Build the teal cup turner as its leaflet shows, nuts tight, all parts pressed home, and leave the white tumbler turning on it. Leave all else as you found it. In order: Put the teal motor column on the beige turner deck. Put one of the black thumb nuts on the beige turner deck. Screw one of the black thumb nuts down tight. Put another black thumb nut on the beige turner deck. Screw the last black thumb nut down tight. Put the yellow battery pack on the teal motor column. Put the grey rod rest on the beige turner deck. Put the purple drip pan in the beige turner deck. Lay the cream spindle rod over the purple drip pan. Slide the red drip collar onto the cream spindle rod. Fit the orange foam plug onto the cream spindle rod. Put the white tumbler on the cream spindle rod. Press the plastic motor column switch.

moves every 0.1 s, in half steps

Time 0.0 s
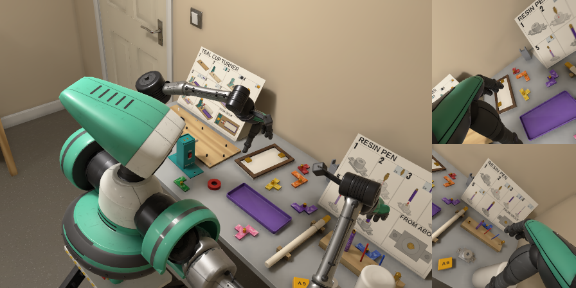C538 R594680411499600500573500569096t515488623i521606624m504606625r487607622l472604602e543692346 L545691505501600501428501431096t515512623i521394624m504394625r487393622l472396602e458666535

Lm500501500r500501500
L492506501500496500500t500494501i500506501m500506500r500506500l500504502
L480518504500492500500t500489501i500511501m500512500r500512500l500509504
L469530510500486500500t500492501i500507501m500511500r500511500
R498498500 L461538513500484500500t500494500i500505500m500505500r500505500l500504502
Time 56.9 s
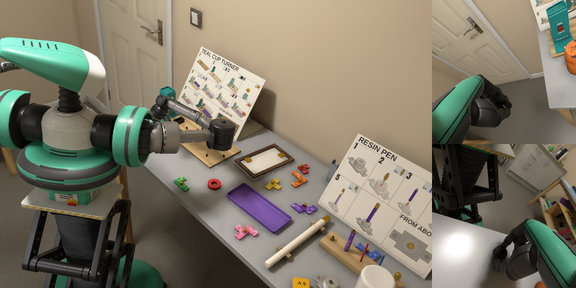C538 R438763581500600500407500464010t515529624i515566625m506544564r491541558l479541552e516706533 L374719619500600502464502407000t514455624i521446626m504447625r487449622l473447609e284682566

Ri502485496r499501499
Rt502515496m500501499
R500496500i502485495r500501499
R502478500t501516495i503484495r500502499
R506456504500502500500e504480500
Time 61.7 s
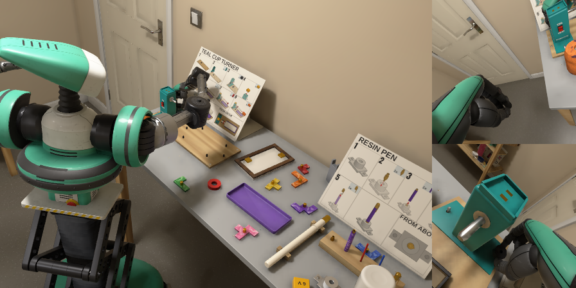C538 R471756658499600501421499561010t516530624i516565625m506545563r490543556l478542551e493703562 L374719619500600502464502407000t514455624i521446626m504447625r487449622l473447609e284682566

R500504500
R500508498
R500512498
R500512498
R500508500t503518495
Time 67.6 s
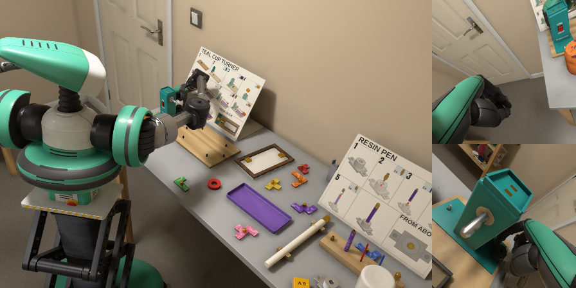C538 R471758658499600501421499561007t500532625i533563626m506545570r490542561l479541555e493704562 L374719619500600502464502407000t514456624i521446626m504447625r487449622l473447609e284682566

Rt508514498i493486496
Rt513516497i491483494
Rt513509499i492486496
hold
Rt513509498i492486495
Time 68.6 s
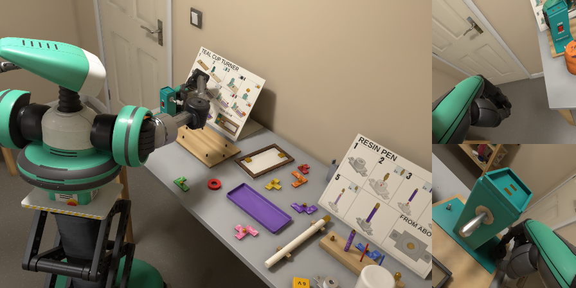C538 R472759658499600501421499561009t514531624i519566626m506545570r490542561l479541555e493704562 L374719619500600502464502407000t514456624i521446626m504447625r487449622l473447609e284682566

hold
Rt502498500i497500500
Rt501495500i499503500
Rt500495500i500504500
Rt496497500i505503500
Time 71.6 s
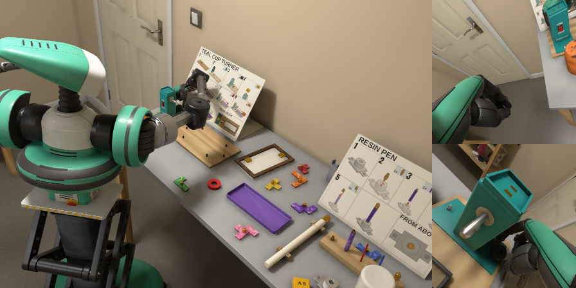C538 R471758658499600501421499561002t503536624i532562625m506545570r490542561l479541555e493704562 L374719619500600502464502407000t514456624i521446626m504447625r487449622l473447609e284682566

Rt512515497i490482494
R502500498t513509499i492486496
Ri492486495
Rt513509497i492486494
Rt513510496i491485494
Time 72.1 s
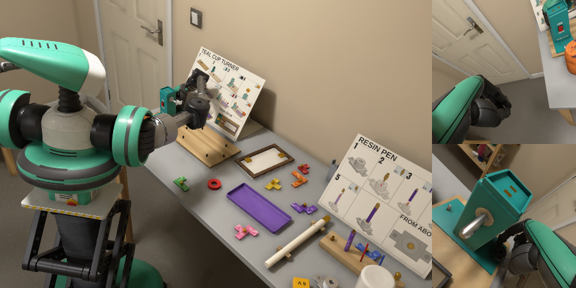C538 R471758658499600501421499561004t506535624i527563626m506545570r490542561l479541555e493704562 L374719619500600502464502407000t514456624i521446626m504447625r487449622l473447609e284682566

Rt514511495
Rt513513495i493484494
Rt513515495i495483494
Ri496482494
Rt510517494
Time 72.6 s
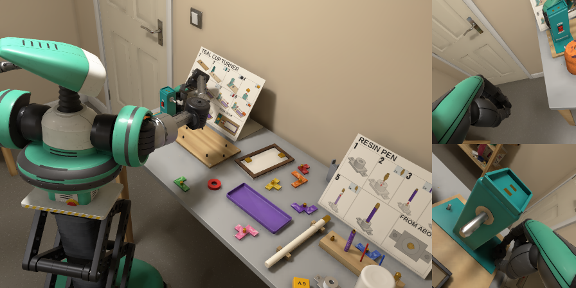C538 R472758658499600501421499561010t515531625i516566626m506545570r490542561l479541555e493704562 L374719619500600502464502407000t514456624i521446626m504447625r487449622l473447609e284682567

Rt504498500i498501500
Rt502495500i499504500
Rt500495500i500504500
Rt495497499i506502499
Rt488501500i512498500
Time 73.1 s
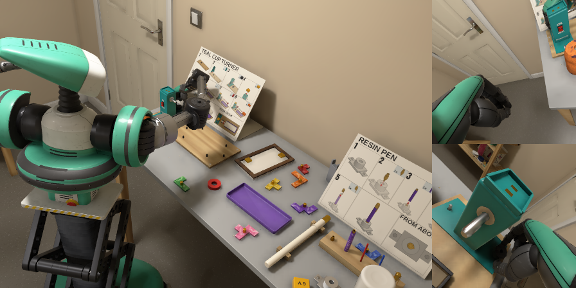C538 R471759658499600501421499561017t514526624i519569625m506545570r490542561l479541555e493704562 L374719619500600502464502407000t514456624i521446626m504447625r487449622l473447609e284682566

Rt484506500i515494500
Rt487508500i511492500
Rt497510500i503490499
Rt507513499i495487497
Rt512516497i491483494
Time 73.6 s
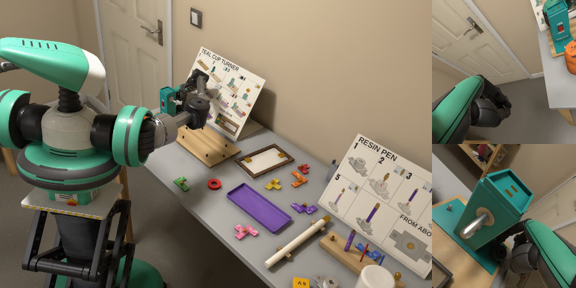C538 R471759658499600501421499561001t503537624i531561626m506545570r490542561l479541555e493704562 L374719619500600502464502407000t514456624i521446626m504447625r487449622l473447609e284682566

Rt514509498i492486495
Ri492486495
Rt513509498i492486495
Rt513511497i492486494
Rt513512496i492485494
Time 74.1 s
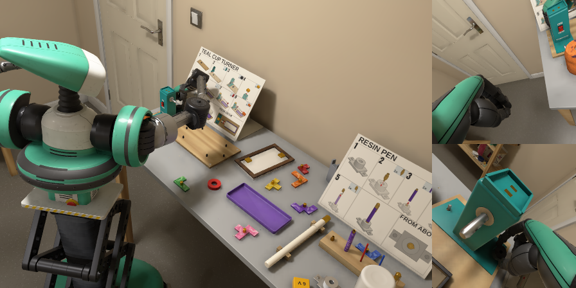C538 R471759658499600501421499561005t507534625i527563626m506545570r490542561l479541555e493704562 L374719619500600502464502407000t514456624i521446626m504447625r487449622l473447609e284682566

Rt513513495i492484494
Rt512515494
Rt511516494i496482494
Ri498482494
Rt503499499i496500499
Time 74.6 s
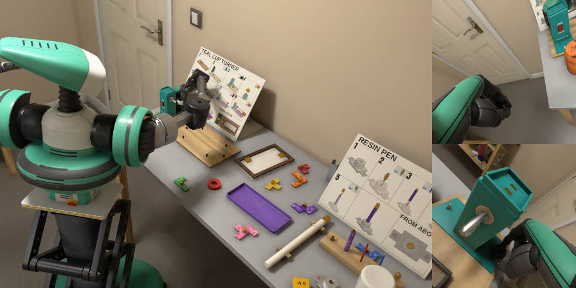C538 R472759658499600501421499561010t517531625i517565626m506545570r490542561l479541555e493704562 L374719619500600502464502407000t514456624i521446626m504447625r487449622l473447609e284682567

Rt502496499i498503499
Rt500495500i499504500
Rt497497500i503503500
Rt490500500i510500500
Rt485504500i515496500
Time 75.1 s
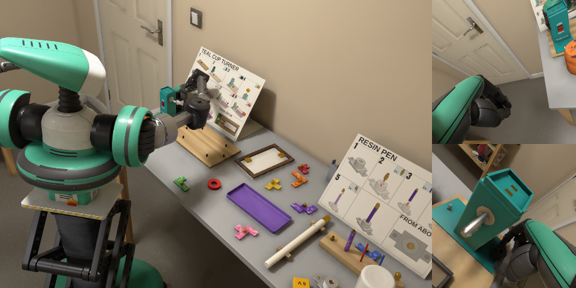C538 R471759658499600501421499561016t511526624i522569625m506545570r490542561l479541555e493704562 L374719619500600502464502407000t514456624i521446626m504447625r487449622l473447609e284682566

Rt485507500i514493500
Rt493509500i507492499
Rt503512500i498488498
Rt511515498i492484496
Rt512514497i491483494
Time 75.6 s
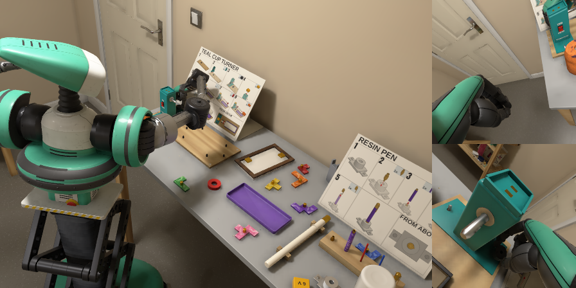C538 R471759658499600501421499561001t503537624i531561625m506545570r490542561l479541555e493704562 L374719619500600502464502407000t514456624i521446626m504447625r487449622l473447609e284682566

Rt513508498i492486495
Rt513508498i491486495
Rt513509497i491486494
Rt513512496i492485494
Rt513514495i493485493
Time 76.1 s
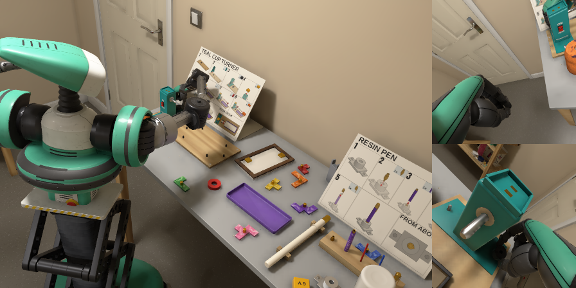C538 R471759658499600501421499561007t509532625i525564626m506545570r490542561l479541555e493704562 L374719619500600502464502407000t514456624i521446626m504447625r487449622l473447609e284682566

Rt513515494i493484493
Ri494483494
Rt510517494
hold
Rt501497500i498501500
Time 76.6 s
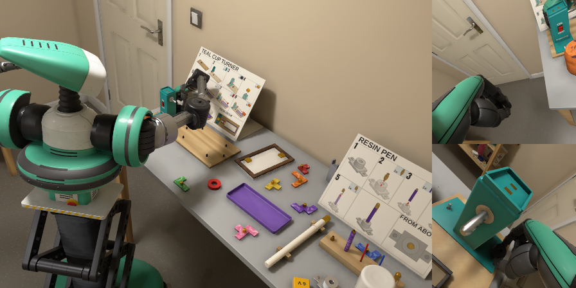C538 R472759658499600501421499561010t518531624i516566626m506545570r490542561l479541555e493704562 L374719619500600502464502407000t514456624i521446626m504447625r487449622l473447609e284682567

Rt500494500i498504500
Rt498495500i501504500
Rt493498500i507502500
R500500500t486503500i513497500
Rt484507500i515493500
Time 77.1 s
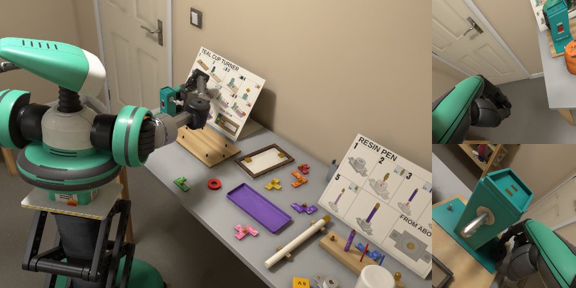C538 R471759658499600501421499561015t507527625i525568626m506545570r490542561l479541555e493704562 L374719619500600502464502407000t514456624i521446626m504447625r487449622l473447609e284682566

Rt489508499i510492499
Rt499510499i501490498
Rt509514498i494486496
Rt512515498i490482495
Rt513509499i492486496
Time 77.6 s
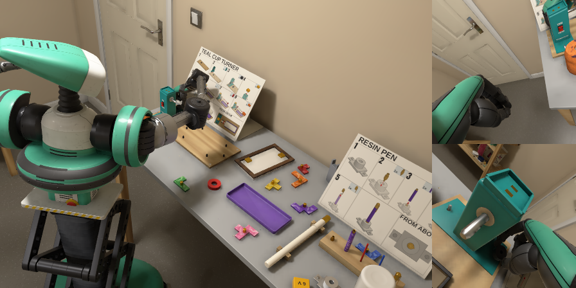C538 R471759658499600501421499561001t504537624i530562626m506545570r490542561l479541555e493704562 L374719619500600502464502407000t514456624i521446626m504447625r487449622l473447609e284682566

Ri492486495
Rt513509497
Rt513510497i492485494
Rt514511495i492485493
Rt513513495i492484493
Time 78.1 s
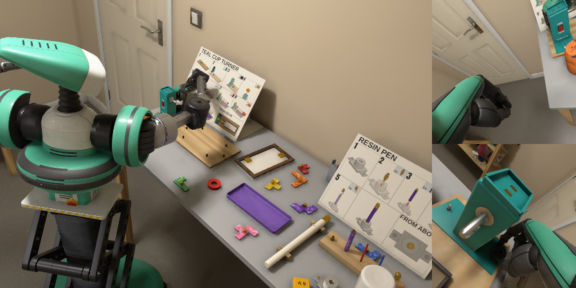C538 R471759658499600501421499561007t509533624i523565626m506545570r490542561l479541555e492704562 L374719619500600502464502407000t514456624i521446626m504447625r487449622l473447609e284682566

Rt513515494
Ri496482494
Rt510517494
Rt504498500i497500500
Rt503495500i499504500
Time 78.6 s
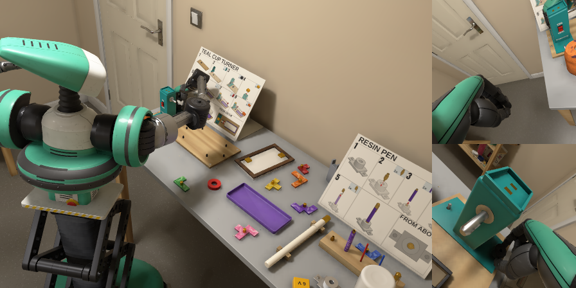C538 R472759658499600501421499561011t516530624i515567626m506545570r490542561l479541555e493704562 L374719619500600502464502407000t514456624i521446626m504447625r487449622l473447609e284682567

Rt502494500i500504500
Rt497497500i505502500
Rt489500500i511499500
Rt484505500i515495500
Rt486508500i513493500
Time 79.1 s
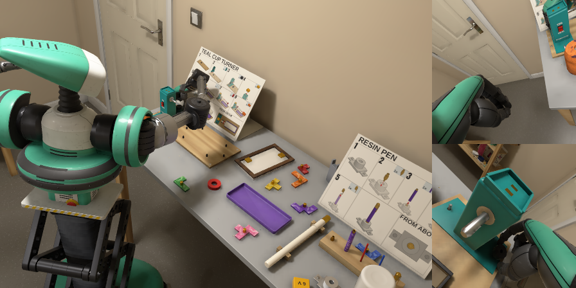C538 R471759658499600501421499561015t507527624i526568626m506545570r490542561l479541555e493704562 L374719619500600502464502407000t514456624i521446626m504447625r487449622l473447609e284682566

Rt494510500i505491499
Rt505513499i496487497
Rt512515498i491484495
Rt514509499
Rt513508498
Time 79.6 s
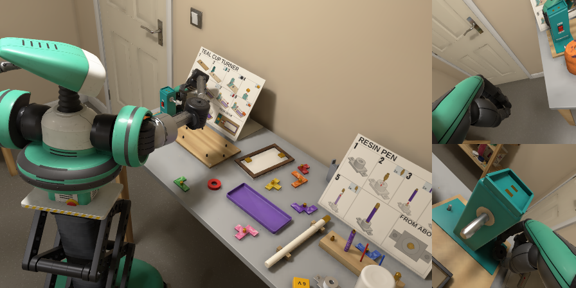C538 R471759658499600501421499561002t504536625i530562626m506545570r490542561l479541555e493704562 L374719619500600502464502407000t514456624i521446626m504447625r487449622l473447609e284682566

Rt513509498i492486495
Rt513510496
Rt513512496i491485494
Rt513513495
Rt513515494i494484493
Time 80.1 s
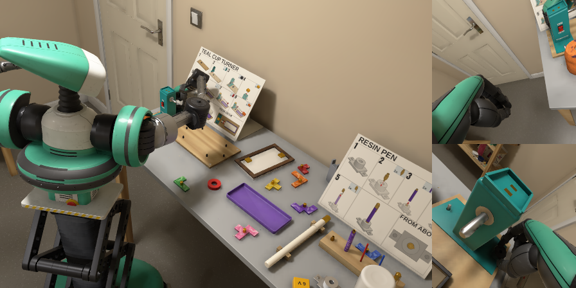C538 R471759658499600501421499561008t511532625i521565626m506545570r490542561l479541555e492704562 L374719619500600502464502407000t514456624i521446626m504447625r487449622l473447609e284682566

Ri496483494
Ri497482494
Rt503499500i497500500
Rt502496500i499502500
Rt501495500i500504500
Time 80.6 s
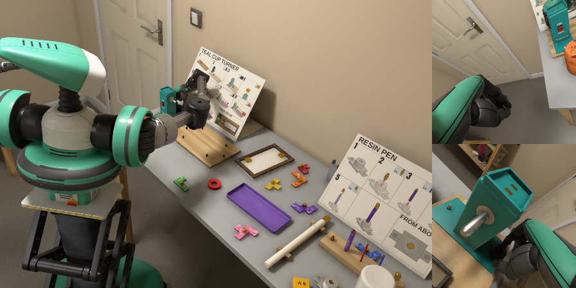C538 R472759658499600501421499561012t517529624i515567626m506545570r490542561l479541555e493704562 L374719619500600502464502407000t514456624i521446626m504447625r487449622l473447609e284682566

Rt498496500i502503500
Rt491499500i508501500
Rt485503500i514497500
Rt485507500i515493500
Rt491509499i508492499
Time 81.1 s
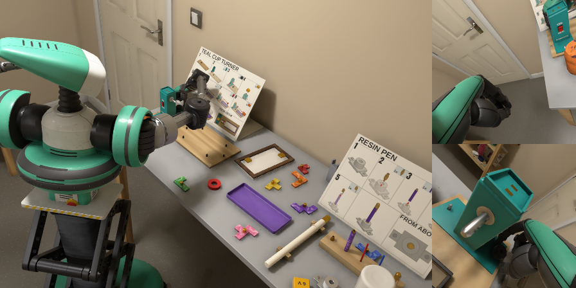C538 R471759658499600501421499561013t504528625i529567626m506545570r490542561l479541555e493704562 L374719619500600502464502407000t514456624i521446626m504447625r487449622l473447609e284682566

Rt501511499i499489498
Rt510515498i493485496
Rt512515497i491482494
Rt513509499i492486496
Rt513509498i492486495
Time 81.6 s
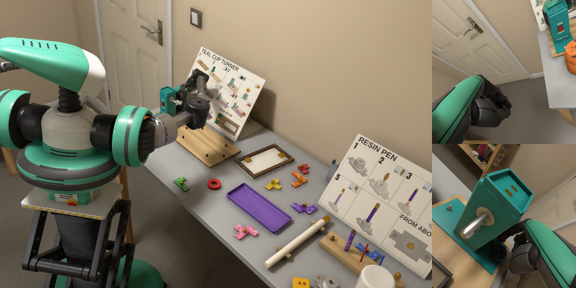C538 R471759658499600501421499561001t504537624i531561626m506545570r490542561l479541555e493704562 L374719619500600502464502407000t514456624i521446626m504447625r487449622l473447609e284682566

Rt513509497i491486494
Rt513511496
Rt513512495i492484493
Rt513514495i493484494
Rt512516494i494483493
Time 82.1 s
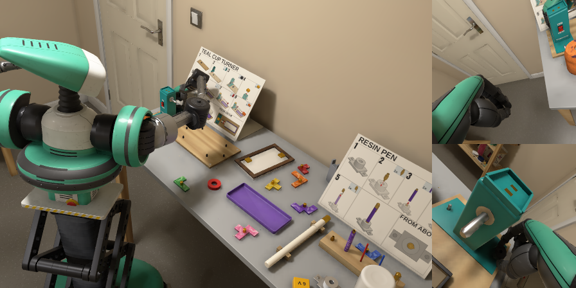C538 R471759658499600501421499561009t512531624i521565626m506545570r490542561l479541555e493704562 L374719619500600502464502407000t514456624i521446626m504447625r487449622l473447609e284682566

Rt511517494i496482494
hold
Rt502498500i497501500
Rt500494500i498504500
Rt499495500i500504500
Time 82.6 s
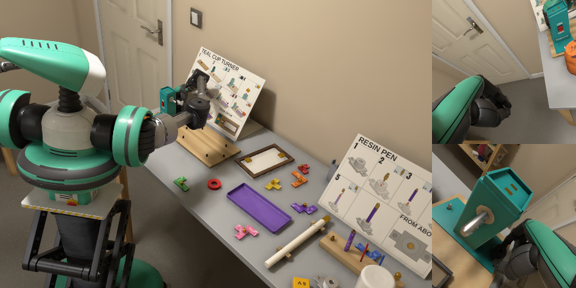C538 R472759658499600501421499561013t518528624i515568626m506545570r490542561l479541555e493704562 L374719619500600502464502407000t514456624i521446626m504447625r487449622l473447609e284682567

Rt494497500i506502500
R500500500t487502500i512498500
Rt484506500i515494500
Rt488508499i511492499
Rt497510500i503491499
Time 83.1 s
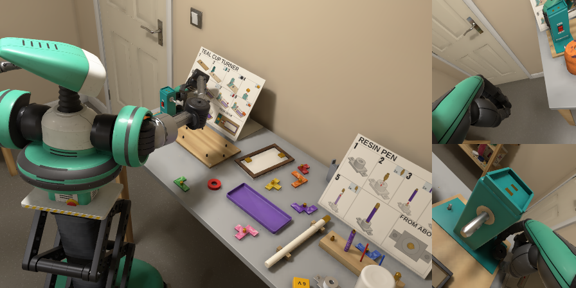C538 R471759658499600501421499561008t501532624i532564626m506545570r490542561l479541555e493704562 L374719619500600502464502407000t514456624i521446626m504447625r487449622l473447609e284682566

Rt507513499i495486497
Rt512515498i491483495
Rt513509498i492485495
Rt513508498i492486495
Rt513509498
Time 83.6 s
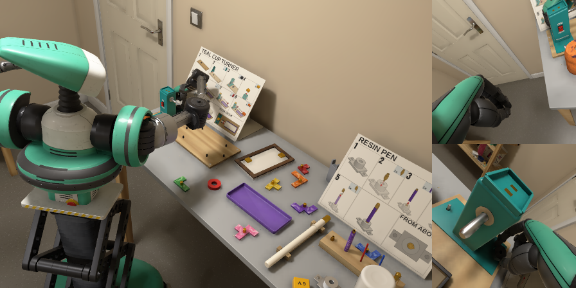C538 R471759658499600501421499561003t505536624i529562626m506545570r490542561l479541555e492704562 L374719619500600502464502407000t514456624i521446626m504447625r487449622l473447609e284682566

Rt513510497i492485494
Rt513511496i492485494
Rt513513495i492484493
Rt513514494
Rt512516494i496483494
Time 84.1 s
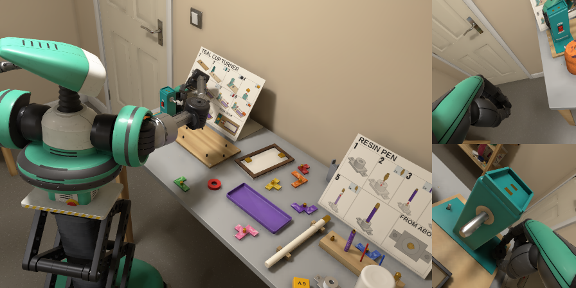C538 R471759658499600501421499561009t512532624i519565626m506545570r490542561l479541555e492704562 L374719619500600502464502407000t514456624i521446626m504447625r487449622l473447609e284682566

Ri498482494
Rt505498500i497500500
Rt503496500i498503500
Rt502495500i499504500
Rt498496500i503503500
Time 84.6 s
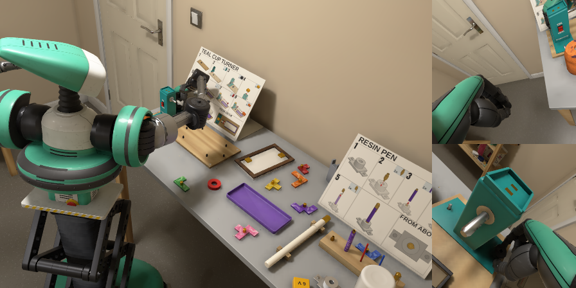C538 R471759658499600501421499561014t517527624i515568626m506545570r490542561l479541555e493704562 L374719619500600502464502407000t514456624i521446626m504447625r487449622l473447609e284682566

Rt490499500i510500500
Rt485504500i515496500
Rt485508500i514493500
Rt493509500i507492499
Rt503512499i498488497
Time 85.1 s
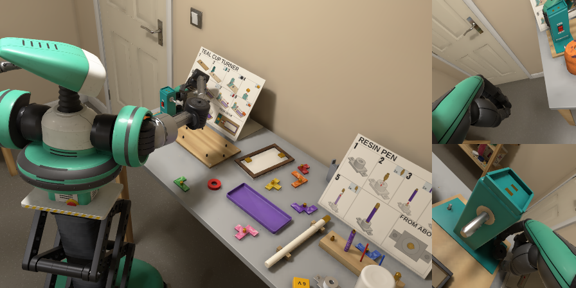C538 R471759658499600501421499561006t500533625i532563626m506545570r490542561l479541555e493704562 L374719619500600502464502407000t514456624i521446626m504447625r487449622l473447609e284682566

Rt511515498i492484496
Rt512515497i491483495
Rt513509499i492486496
Rt513509498i492486495
Rt514509497i492486494
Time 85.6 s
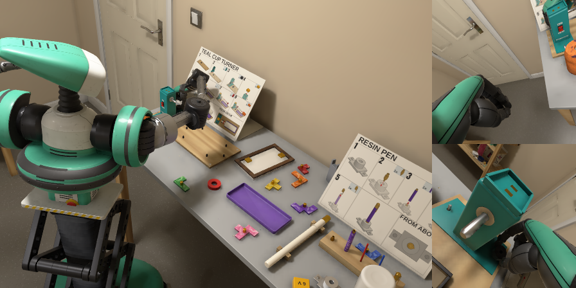C538 R471759658499600501421499561004t505535625i529562626m506545570r490542561l479541555e492704562 L374719619500600502464502407000t514456624i521446626m504447625r487449622l473447609e284682566

Rt514511496i492485494
Rt513513495i492484493
Rt513514494i493484493
Ri495483493
Rt510517494i497482494
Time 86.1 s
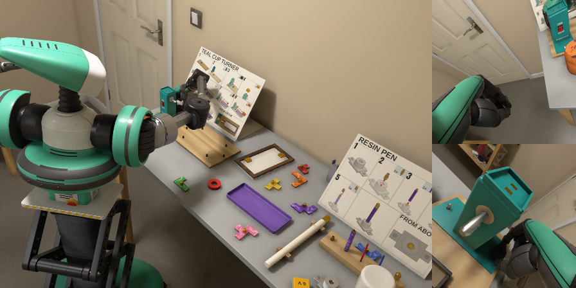C538 R472759658499600501421499561009t515531624i518565625m506545570r490542561l479541555e492704562 L374719619500600502464502407000t514456624i521446626m504447625r487449622l473447609e284682566

hold
Rt502497500i497502500
Rt501494500i499504500
Rt499495500i501504500
Rt493498500i507502500
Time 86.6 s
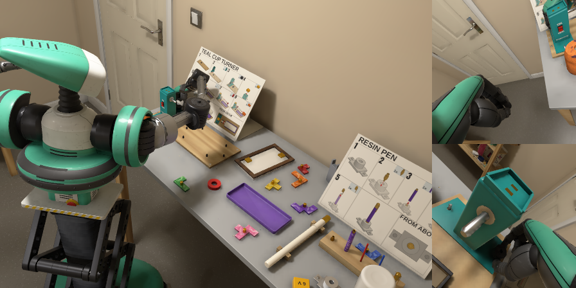C538 R471759658499600501421499561016t517526624i516569626m506545570r490542561l479541555e493704562 L374719619500600502464502407000t514456624i521446626m504447625r487449622l473447609e284682566

Rt486502500i513498500
R500500500t484506500i515494500
Rt489508500i510492500
Rt499511499i501490498
Rt509514498i494485496
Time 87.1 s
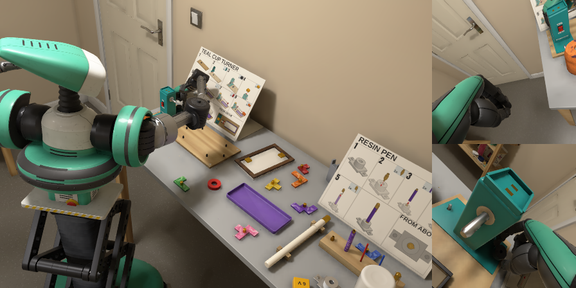C538 R471759658499600501421499561003t502536624i532562625m506545570r490542561l479541555e493704562 L374719619500600502464502407000t514456624i521446626m504447625r487449622l473447609e284682566

Rt513516497i491482494
Rt513509499i492486496
hold
Rt513509497i491486494
Rt513510496i491485493
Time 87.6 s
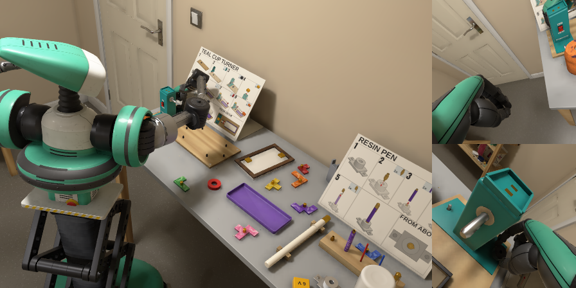C538 R471759658499600501421499561004t506535625i529563626m506545570r490542561l479541555e492704562 L374719619500600502464502407000t514456624i521446626m504447625r487449622l473447609e284682566

Rt513512495i491484493
Rt513514495i493484494
Rt512516494i495483494
Ri496482494
Rt509517494
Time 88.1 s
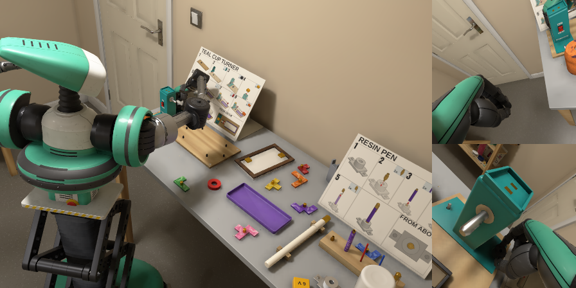C538 R472759658499600501421499561010t517531624i517565626m506545570r490542561l479541555e492704562 L374719619500600502464502407000t514456624i521446626m504447625r487449622l473447609e284682567

Rt503498500i497500500
Rt501495500i499504500
Rt499495500
Rt495497500i505503500
Rt488501500i511499500
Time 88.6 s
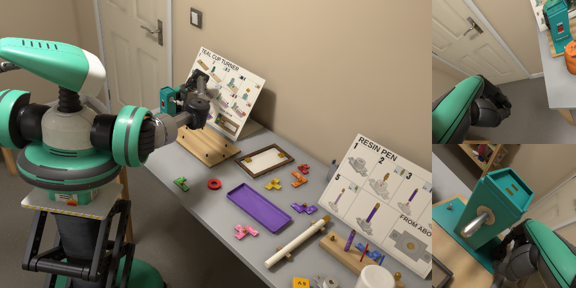C538 R471759658499600501421499561017t515526625i518570626m506545570r490542561l479541555e493704562 L374719619500600502464502407000t514456624i521446626m504447625r487449622l473447609e284682566

Rt484505500i515495500
Rt486508500i513493500
Rt495509499i505491499
Rt505513499i496487497
Rt512515498i491483495
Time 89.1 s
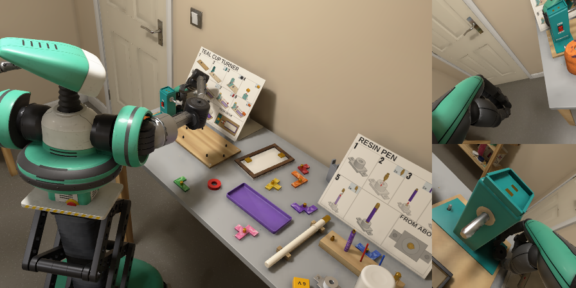C538 R471759658499600501421499561001t503537624i531561625m506545570r490542561l479541555e492704562 L374719619500600502464502407000t514456624i521446626m504447625r487449622l473447609e284682566

Rt514509499i491485495
Ri492486495
Rt513509498i492486495
Rt512511496i492485494
Rt513512495i492485493
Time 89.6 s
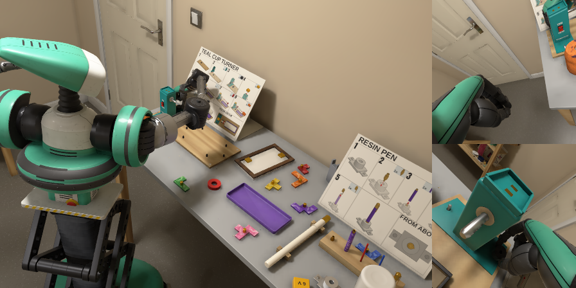C538 R471759658499600501421499561006t508533625i527564626m506545570r490542561l479541555e492704562 L374719619500600502464502407000t514456624i521446626m504447625r487449622l473447609e284682566

Ri493484493
Rt512515494i493483493
Rt511516494
Ri496482494
Rt503500500i497499500
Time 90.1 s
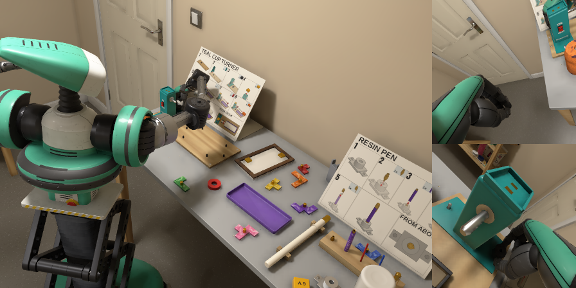C538 R472759658500600501421499561010t518530624i515566625m506545570r490542561l479541555e492704562 L374719619500600502464502407000t514456624i521446626m504447625r487449622l473447609e284682567

Rt501497500i499502500
Rt500495500i500504500
Rt497496499i502503499
Rt491499500i508501500
Rt485504500i514497500
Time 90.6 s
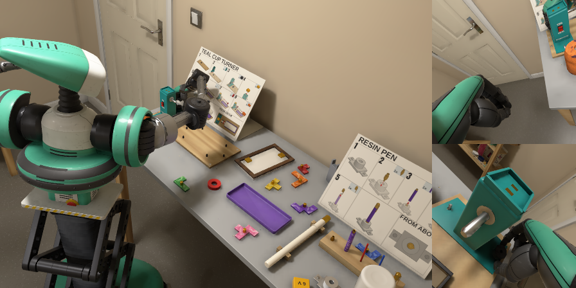C538 R471759658499600501421499561017t512525624i520569625m506545570r490542561l479541555e493704562 L374719619500600502464502407000t514456624i521446626m504447625r487449622l473447609e284682566

Rt485507500i515493500
Rt491509500i509492500
Rt501511499i499489498
Rt510515498i493485496
Rt512515497i490482494
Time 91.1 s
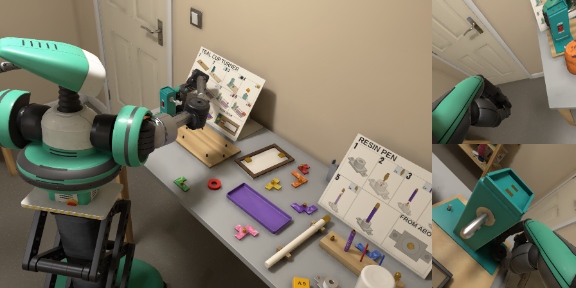C538 R471759658499600501421499561001t503537624i531561625m506545570r490542561l479541555e492704562 L374719619500600502464502407000t514456624i521446626m504447625r487449622l473447609e284682566

Rt513508499i492486496
R502500498t513508498i492486495
Rt513509497i492485494
Rt513510496
Rt513512495i492484493
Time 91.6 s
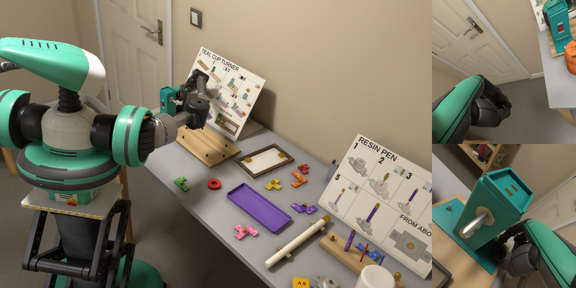C538 R471759658499600501421499561005t507534624i526564626m506545570r490542561l479541555e492704562 L374719619500600502464502407000t514456624i521446626m504447625r487449622l473447609e284682566

Rt514513495
Rt513515495i494483494
hold
Rt510517494i498482494
Rt504497500i497501500
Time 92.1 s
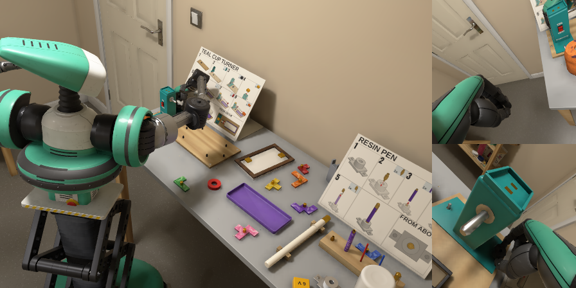C538 R472759658499600501421499561009t516531624i516566626m506545570r490542561l479541555e493704562 L374719619500600502464502407000t514456624i521446626m504447625r487449622l473447609e284682567

Rt503494500i498504500
Rt501495500i501504500
Rt495497500i506502500
Rt488501500i512498500
Rt484506500i515494500
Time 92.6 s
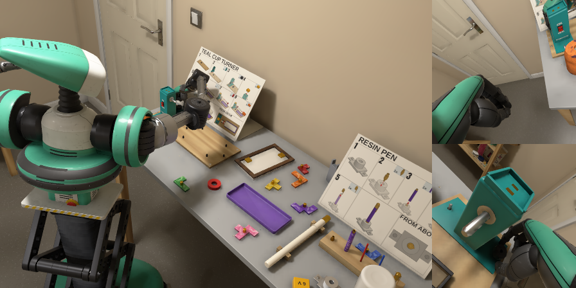C538 R471759658499600501421499561016t509526625i524568626m506545570r490542561l479541555e493704562 L374719619500600502464502407000t514456624i521446626m504447625r487449622l473447609e284682566

Rt488508499i511492499
Rt497510499i503490498
Rt507513499i495487497
Rt512515498i491483495
Rt513509499i492486496
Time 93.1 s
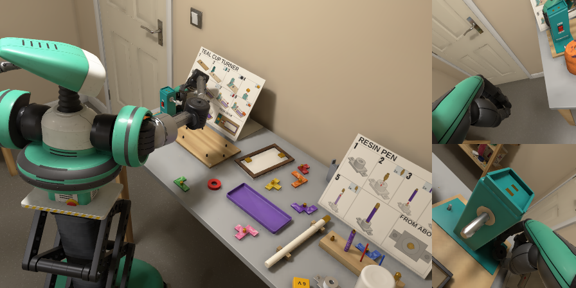C538 R471759658499600501421499561002t504536624i531561626m506545570r490542561l479541555e493704562 L374719619500600502464502407000t514456624i521446626m504447625r487449622l473447609e284682566

Ri492486495
Rt513510498
Rt513511496i492485494
Ri492485493
Rt514513494i492484493
